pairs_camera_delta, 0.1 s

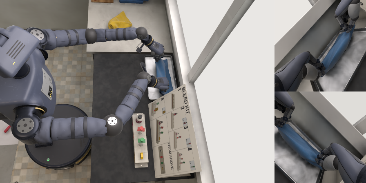R 144 -23 1268, 7 43 90, 96 -26 5, 0, tips 15 46 123, 24 49 125, 2 48 126, -10 42 56, -22 42 51. L 130 -209 1363, 6 45 89, -94 -27 20, 0, tips 15 -39 125, 25 -49 125, 4 -47 125, -10 -43 56, -22 -42 51. Base. Camera 1995, 11 -44 -89

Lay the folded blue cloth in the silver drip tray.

R: position x=+3 y=-3 z=-3 rotation rx=+0.2 ry=+0.6 rz=-0.3 thumb thumb_x=+2 thumb_y=+15 thumb_z=-7 index index_x=-3 index_y=-7 index_z=-4 middle middle_x=+4 middle_y=-11 middle_z=-6 ring ring_x=+0 ring_y=+0 ring_z=+0 little little_x=+0 little_y=+0 little_z=+0 | L: position x=+4 y=-2 z=-4 rotation rx=+0.2 ry=+0.6 rz=-0.3 grip=+1 thumb thumb_x=+2 thumb_y=-20 thumb_z=-7 index index_x=-4 index_y=+8 index_z=-3 middle middle_x=+1 middle_y=+9 middle_z=-5 ring ring_x=+0 ring_y=+1 ring_z=+0 little little_x=+1 little_y=+1 little_z=+0
